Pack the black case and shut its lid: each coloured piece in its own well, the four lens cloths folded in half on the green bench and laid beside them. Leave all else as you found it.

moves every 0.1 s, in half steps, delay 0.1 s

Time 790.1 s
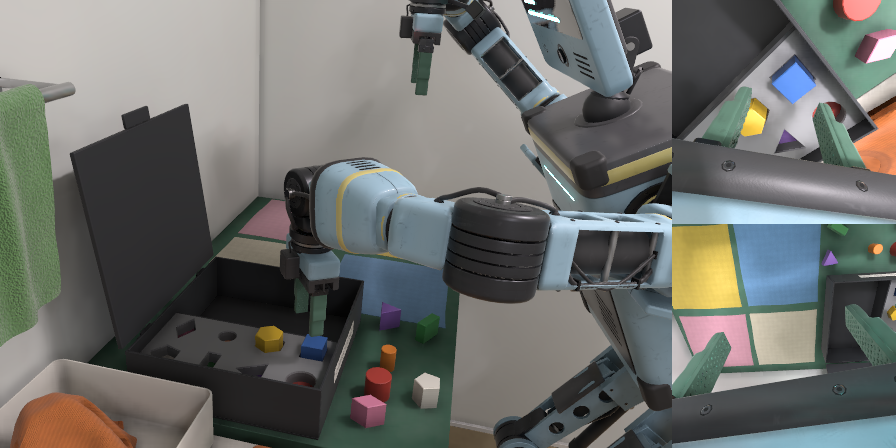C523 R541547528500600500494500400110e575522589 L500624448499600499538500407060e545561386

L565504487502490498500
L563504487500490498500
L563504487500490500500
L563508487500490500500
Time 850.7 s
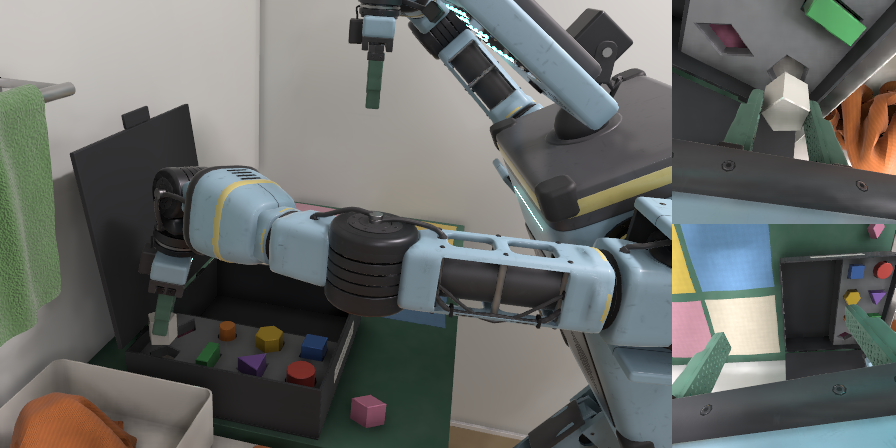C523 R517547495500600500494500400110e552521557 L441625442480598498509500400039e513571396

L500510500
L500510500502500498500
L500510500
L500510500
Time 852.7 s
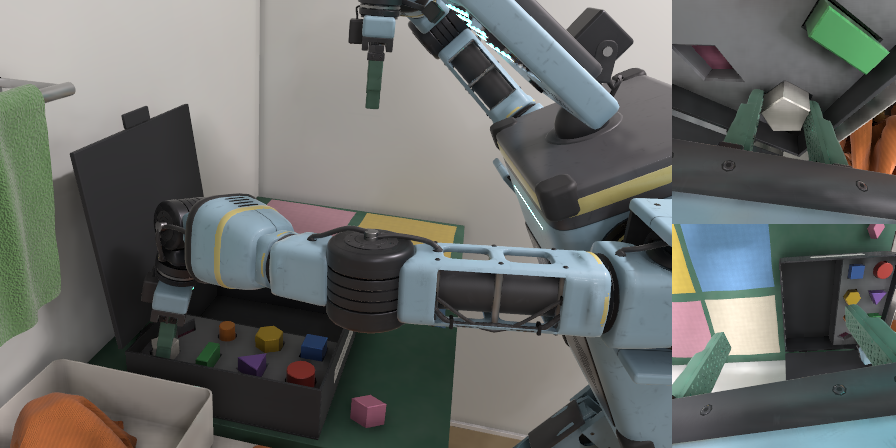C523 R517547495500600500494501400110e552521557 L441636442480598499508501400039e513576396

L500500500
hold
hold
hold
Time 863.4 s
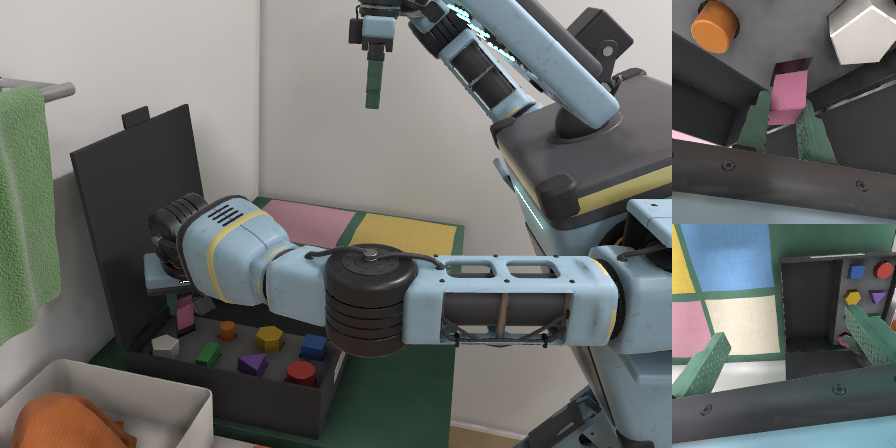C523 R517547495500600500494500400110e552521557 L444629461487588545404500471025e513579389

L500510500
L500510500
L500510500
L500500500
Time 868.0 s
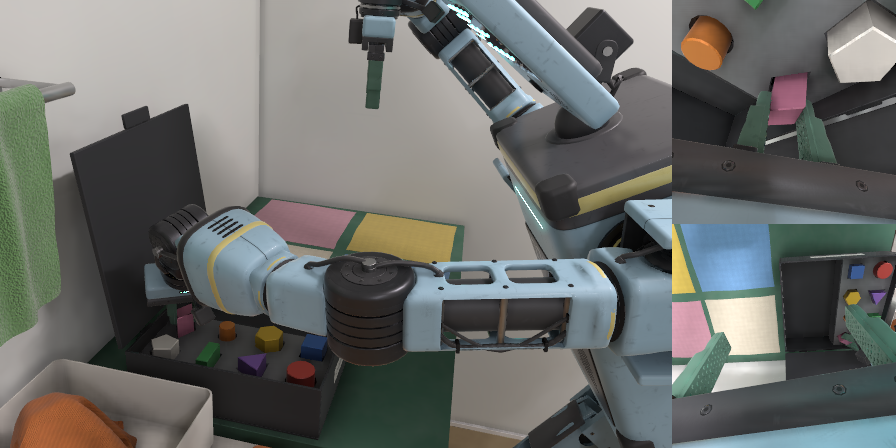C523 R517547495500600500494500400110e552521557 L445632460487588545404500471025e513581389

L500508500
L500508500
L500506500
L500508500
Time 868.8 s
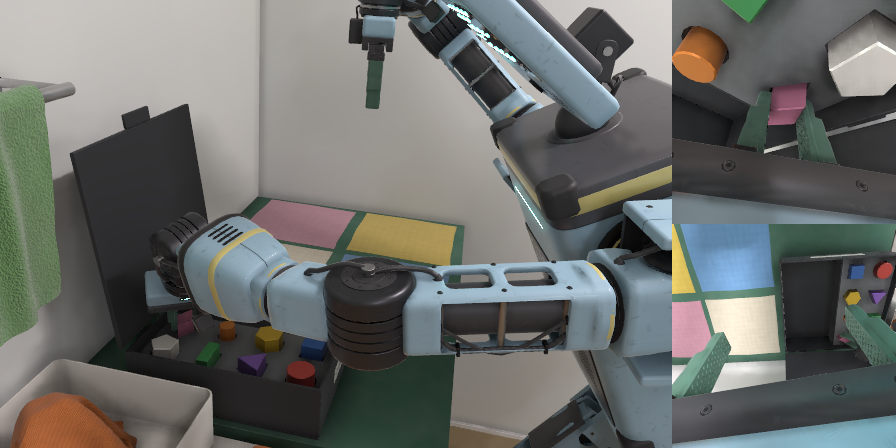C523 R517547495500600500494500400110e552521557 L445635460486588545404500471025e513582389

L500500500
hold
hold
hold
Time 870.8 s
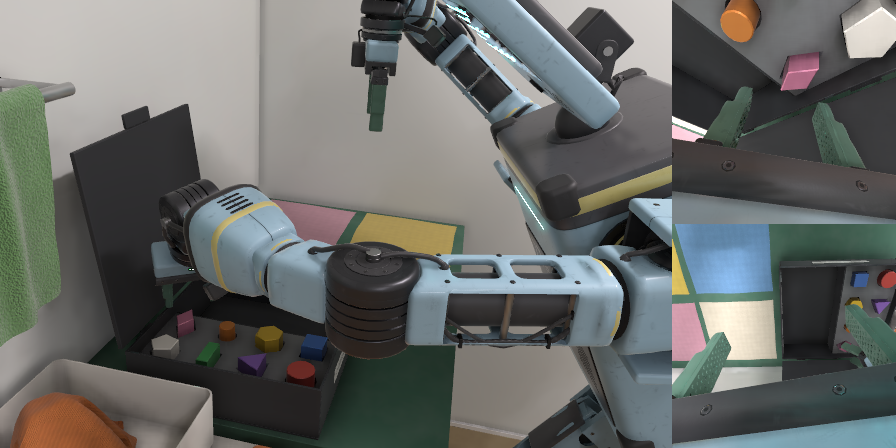C523 R519558495500600501499501400110e551526561 L448623461485590541408502461060e513575385

R508540497500496500500 L525498510495472492500
R506542498500494500500 L527500510495472490500e500482500
R506540498 L525498512495474490500
R508542497500496500500 L525498514495474492500
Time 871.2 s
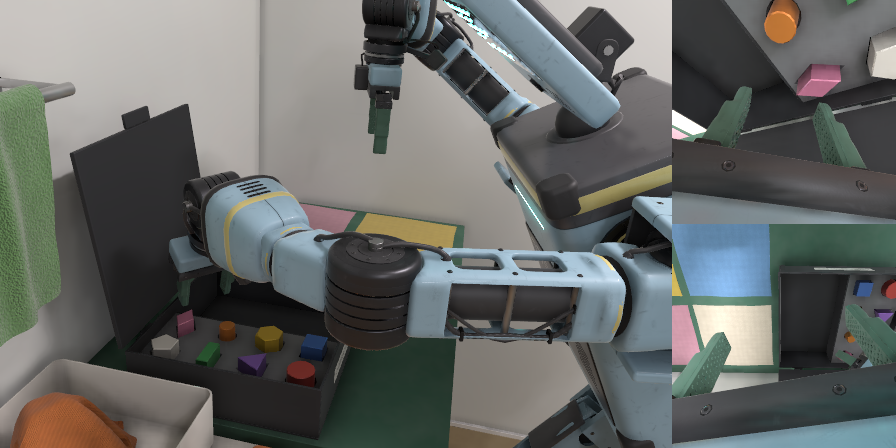C523 R521567494500600501503501400110e550529563 L454622463483592535418506443060e513571386

R508540497498494500500 L527500514495474492500
R508542497500494500500e499512508 L527498512495474492500
R506542498500494500500 L527498512495474492500
R506540498 L527500512495474490500
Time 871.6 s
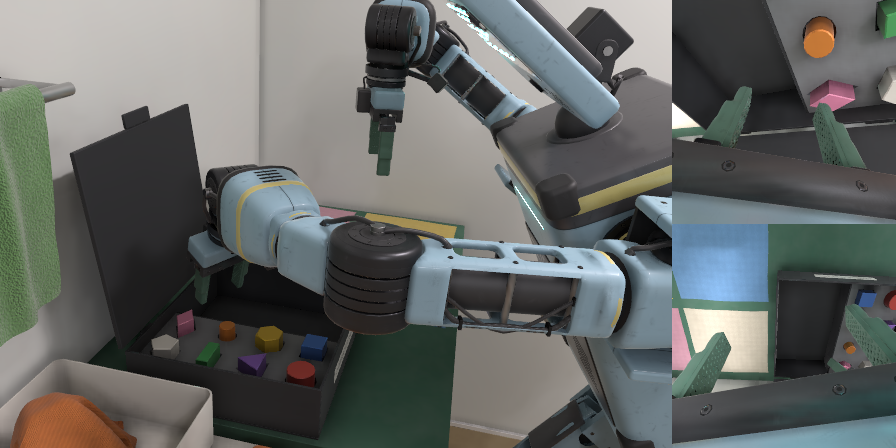C523 R523576493500600501507501400110e549533564 L459622466482594529431509428060e513569388

R508540497500496500500 L527498512495474490500
R508540497500494500500 L527498512495474492500
R508542497500494500500 L527498512495474492500e501480518
R506542498500496500500 L527500510495474492500e501482518
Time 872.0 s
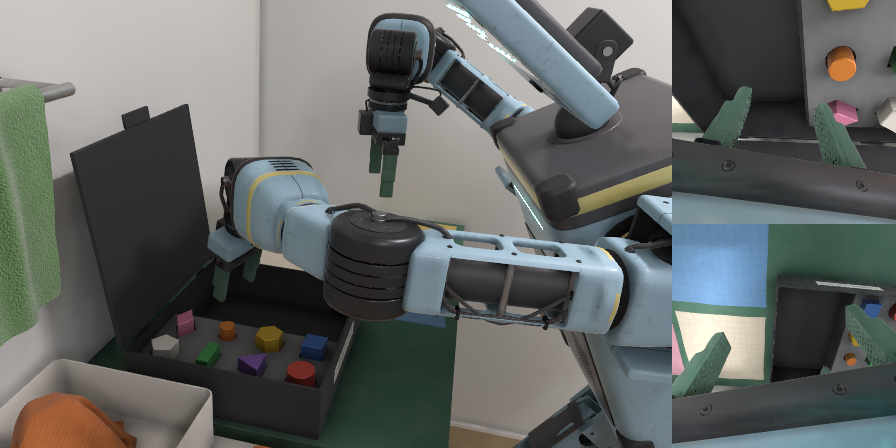C523 R524585493500600501511501401110e547537565 L465622469483596522447510416060e513566391

R506540500500496500500 L527498512495474492500
R508542499500494500500 L527500512495474490500
R508542497498494500500e496514504 L527498512495474490500
R506540498498496500500 L529498514495474492500
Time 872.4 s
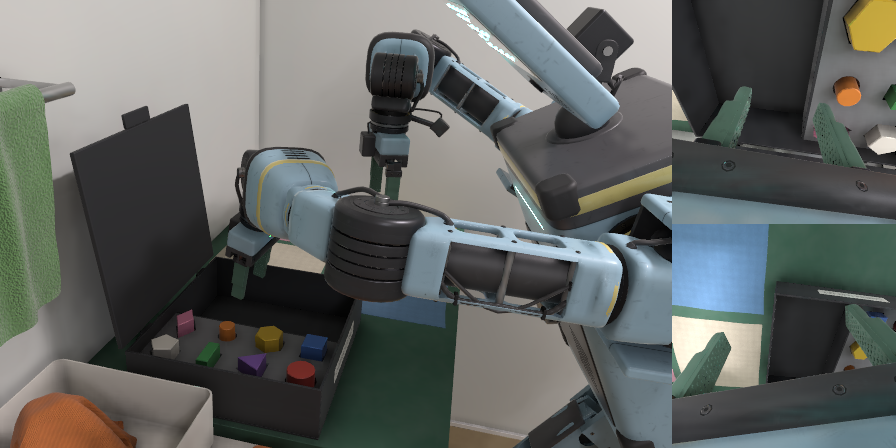C523 R526594493500600500514500401110e546540566 L471622472486598516465510407060e513564395

R508540497500496500500 L529498512495474492500
R508542497500494500500 L529500512495474492500
R508542497500494500500 L527498512493474492500
R506540498500496500500 L527498512493474492500
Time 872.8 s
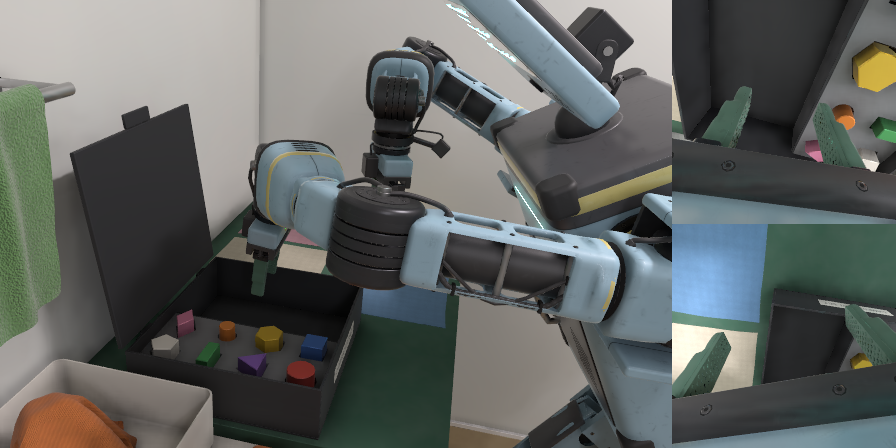C523 R527603492500600500518500402110e544544567 L477622474489599510485508401060e514563399

R508540497500496500500 L527498514495474490500
R508542497500494500500e494510498 L529500512495474490500
R508542497500494500500e494510498 L529500514495474492500
R506540498500494500500 L529498512495474492500
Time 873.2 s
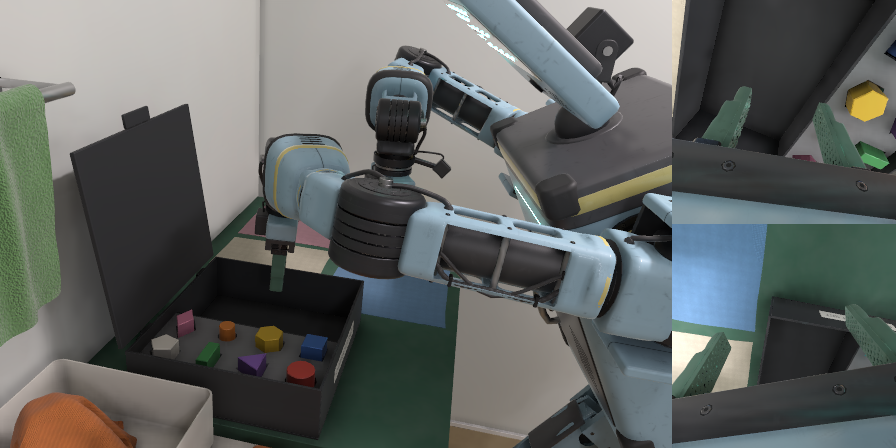C523 R529612492500600500522500402110e542547566 L483621477494600504505504400060e514563404

R506538498 L525498512495476492500
R506532498500496500460 L523498510498478494500e503494516
R504524500500496500460 L517500509498484496500e503494514
R504518500500498500460 L512500505498490496500e503494512
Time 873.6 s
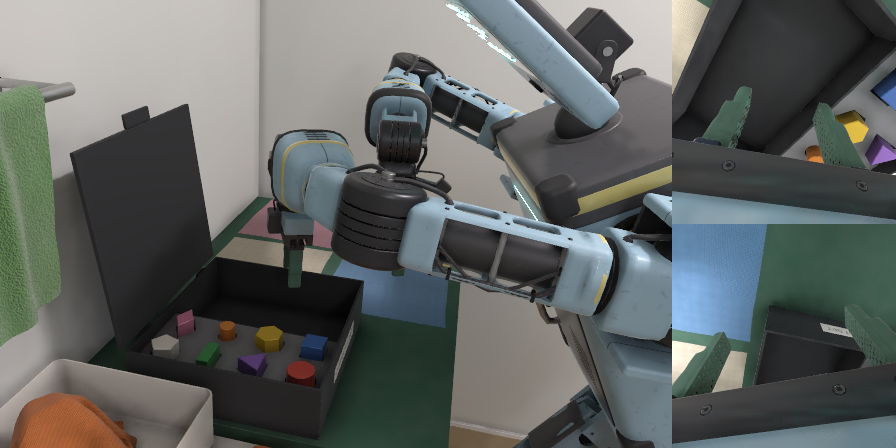C523 R530619491500600500525500403095e541551566 L488621480499600501522501402060e515562408

R502510500500500500472 L506500502500494496500e500498506
Le500500498
L500500500500500500500
hold
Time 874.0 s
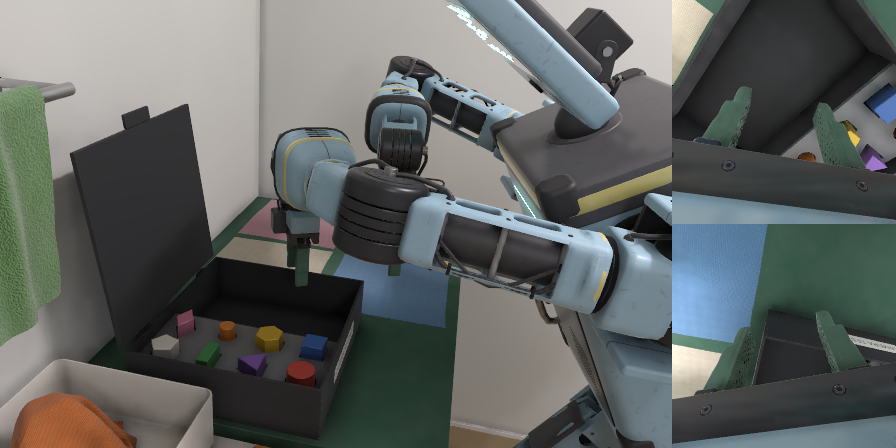C523 R531621491500600500525500403060e540551566 L490621480501600500526500403060e515562408

B500500499
B500500492
B500500479
B500500463
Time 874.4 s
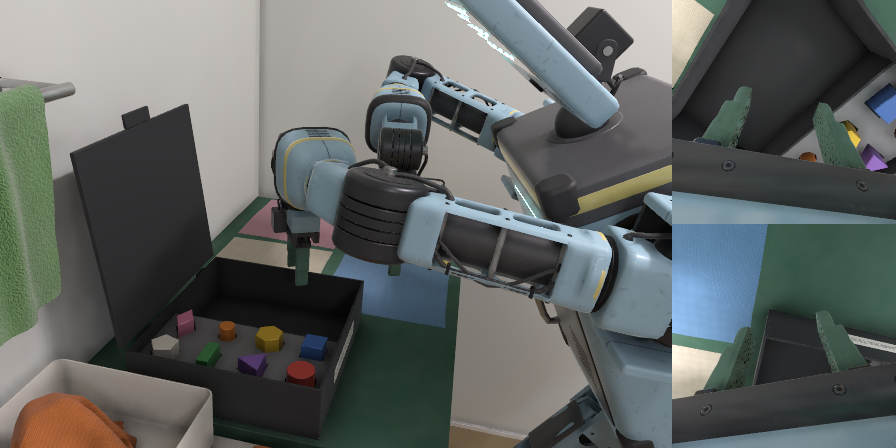C523 R531621492500600500524500403060e543551568 L490621482501600500524500403060e514562411

B500500449
B500500439
B500500432
B500500428
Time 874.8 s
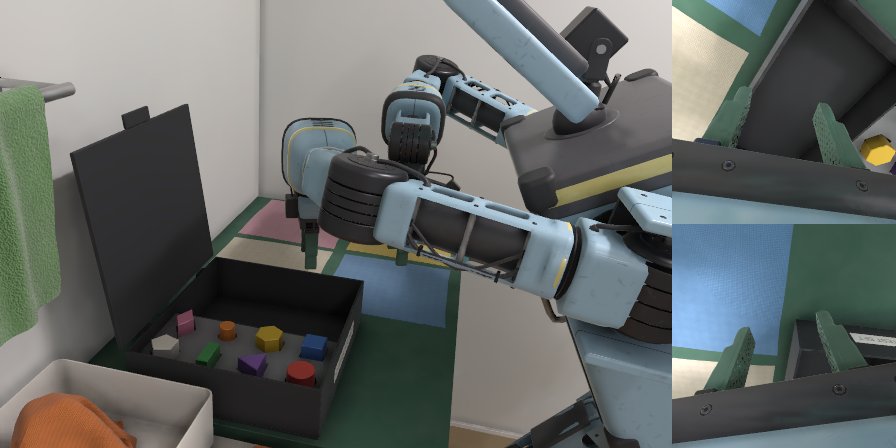C523 R539621505500600500508500400060e565551579 L496621502501600500508500400060e509562429

B500500429
B500500431
B500500439
B500500450
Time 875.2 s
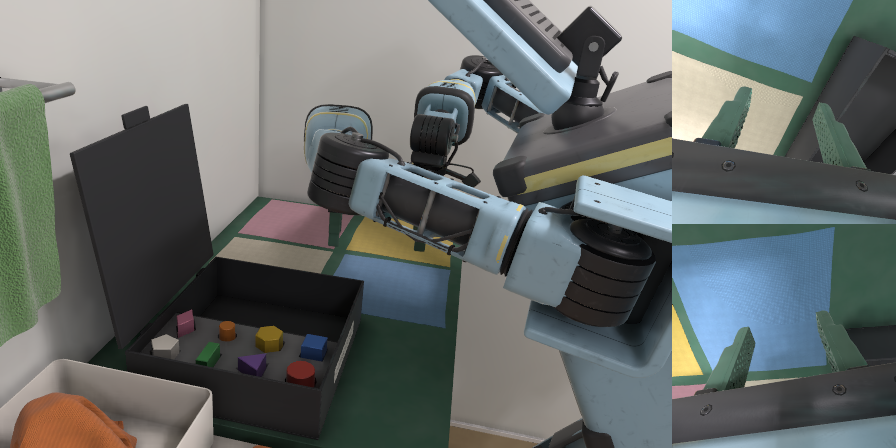C523 R552621520500600500487500401060e592551586 L510621526500600500487500401060e507562451

B500500462
B500500477
hold
hold
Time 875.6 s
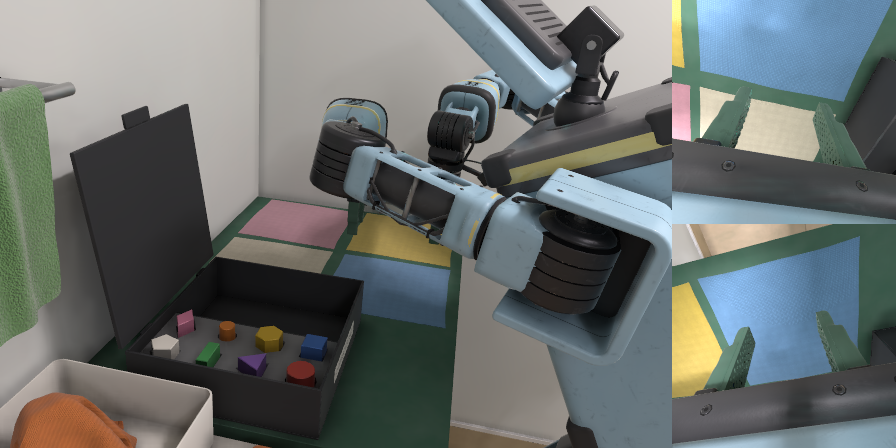C523 R559621526500600500477500403060e602551588 L518621536500600500477500403060e507562460

hold
hold
hold
E503500
E513499
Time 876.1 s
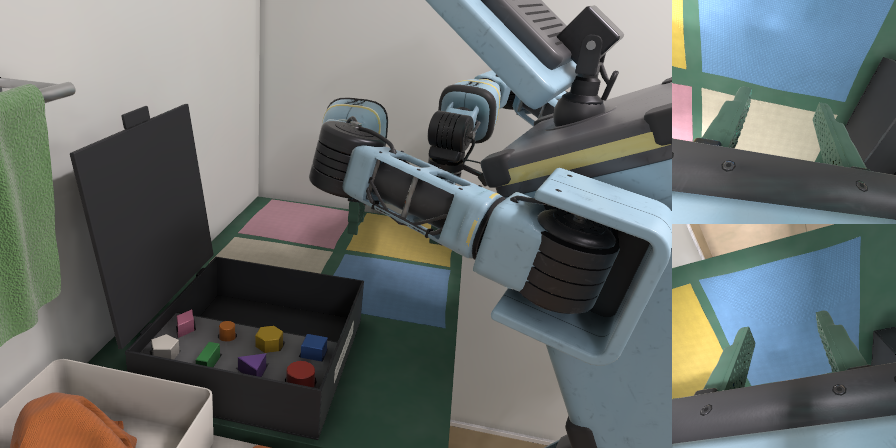C523 R559621526500600500478500403060e602551588 L517621536500600500478500402060e507562460

E524499
E525499
hold
hold
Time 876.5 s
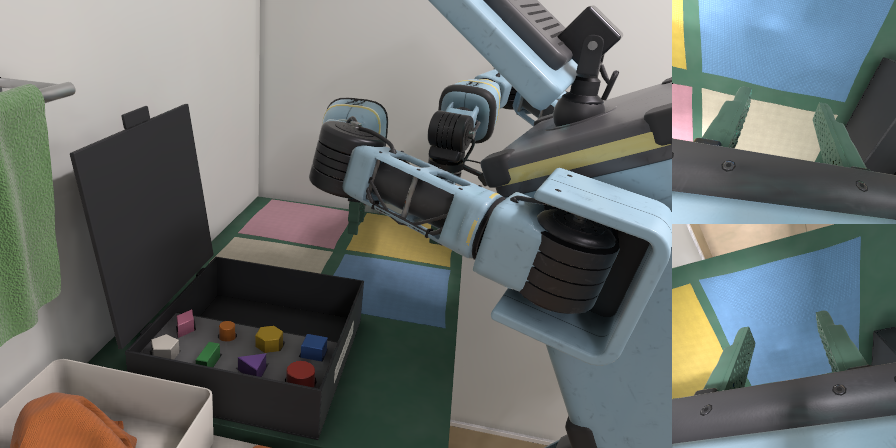C523 R559621526500600500478500403060e602551588 L517621535500600500478500403060e507562460

hold
hold
hold
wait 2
R500512500 L500512500
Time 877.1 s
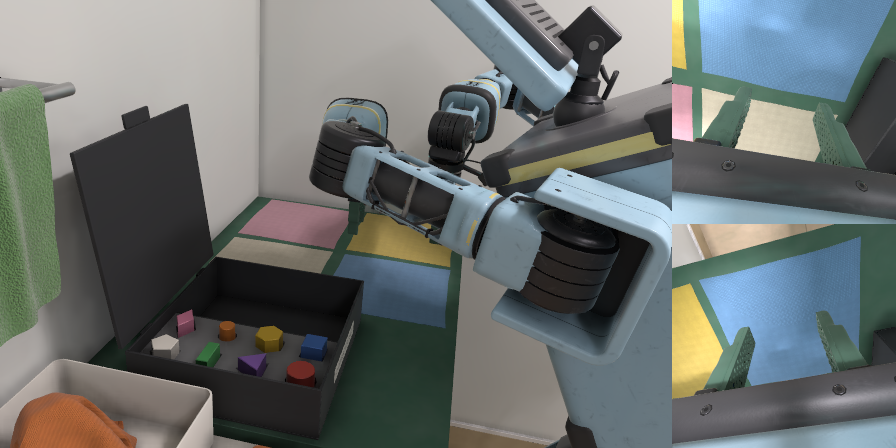C523 R559621526500600500478500403060e602551588 L517621536500600500478500403060e507562460

R500526500 L500526500
R500542500 L500542500
R499554503 L500552500
R499560503 L500558500
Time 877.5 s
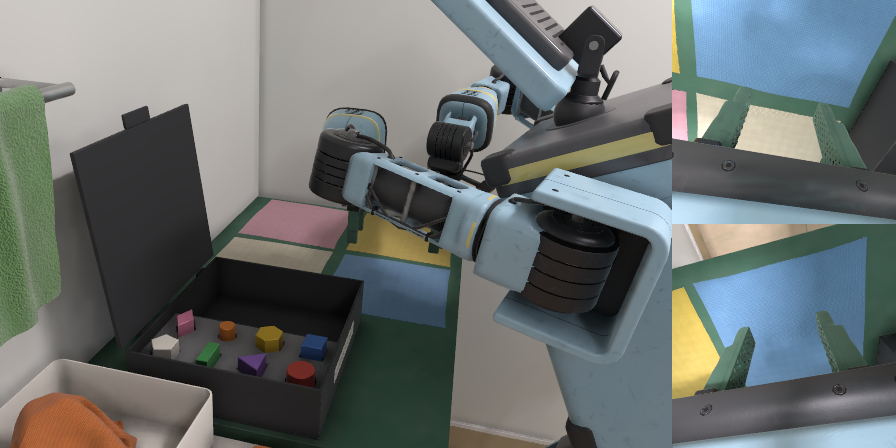C523 R559629526500600500478500403060e600556588 L517629535501600500478500402060e507566460

R501564502e489530501 L500562500
R500564500 L500562500
R498564501 L500562500
R498558501 L500558500e504526505
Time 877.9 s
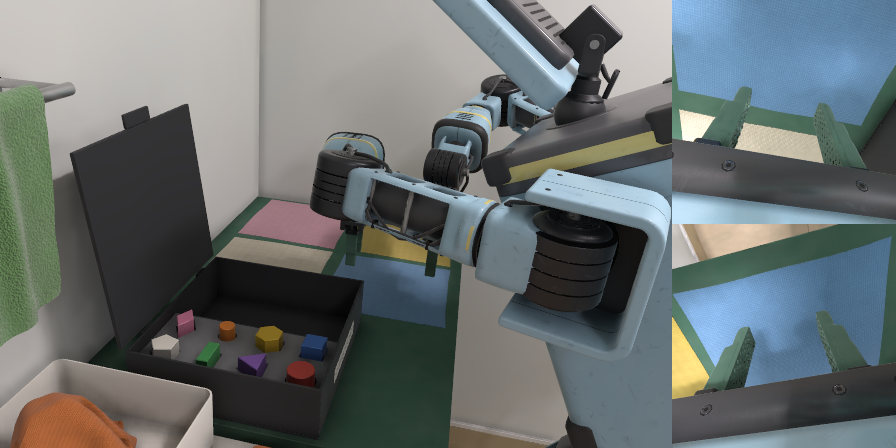C523 R559643526501600500478500403060e597564588 L517642535501600499478500402060e507574461

R501550502 L501548502501500502500
R501538502 L500536500
R500526500 L500526500
R500514500 L500516500
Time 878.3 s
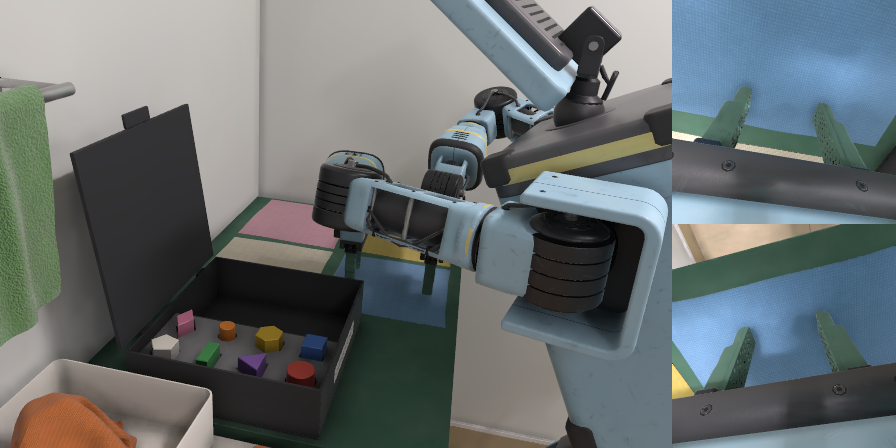C523 R559651527500600500478500403060e596569588 L517651536500600500478500402060e508578462

L500504500
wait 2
L500500500
R500502500 L500502500
R500504500 L500506500
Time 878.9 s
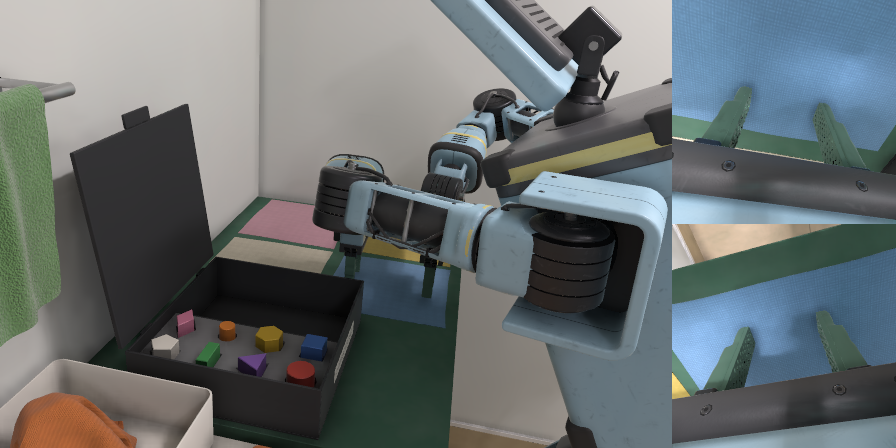C523 R559652527500600500478500403060e596570588 L517651536500600500478500402060e508578462

R500506500 L500508500
R500506500 L500508500
R500506500 L500506500
R500506500 L500506500
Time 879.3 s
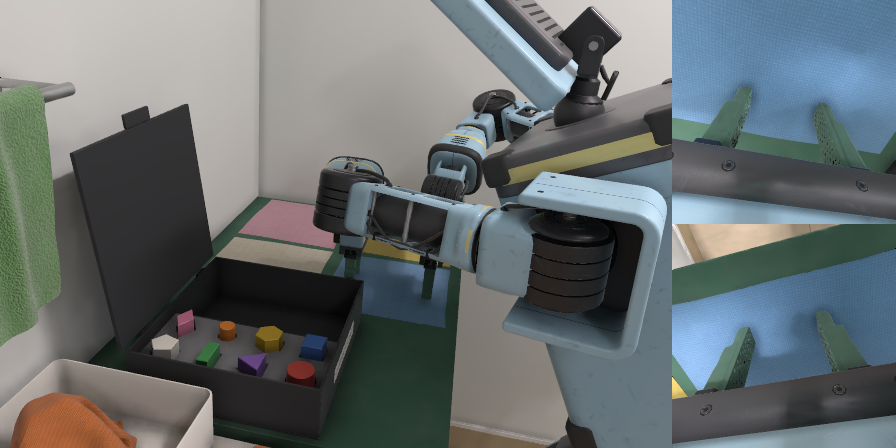C523 R559653527500600500478500403060e596571588 L517653536500600500478500402060e509579462

R500506500 L500506500
R500506500 L500508500
hold
hold
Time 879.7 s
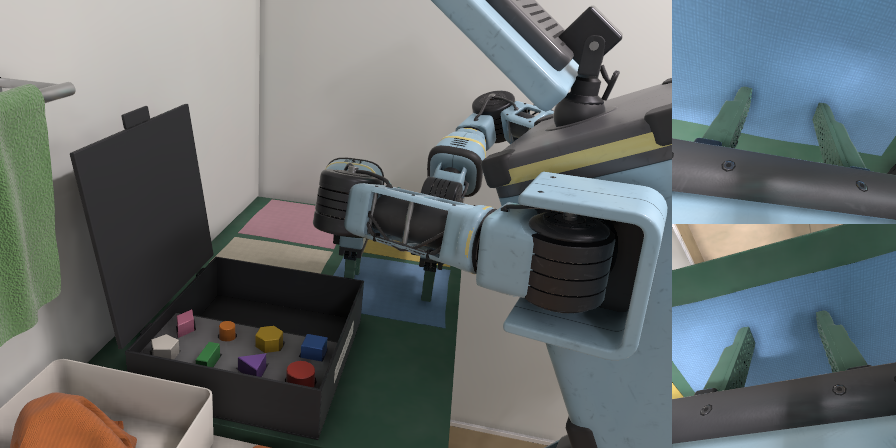C523 R559654526500600500478500403060e596571588 L517653536500600500478500402060e508580462

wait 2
R500504500
R500506500
R498506501
hold
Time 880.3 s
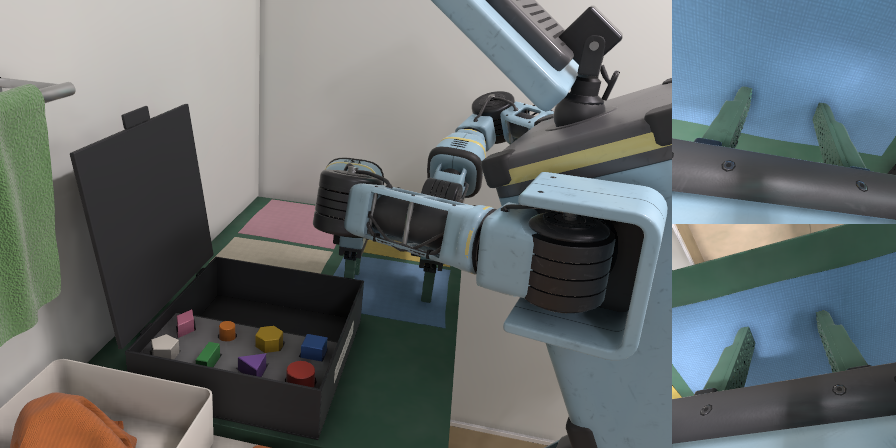C523 R559655526500600500478500403060e596571588 L517653536500600500478500402060e508580462

hold
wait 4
R500506500500500500490 L500508500500500500490
R500506500500500500490 L500506500500500500490
hold
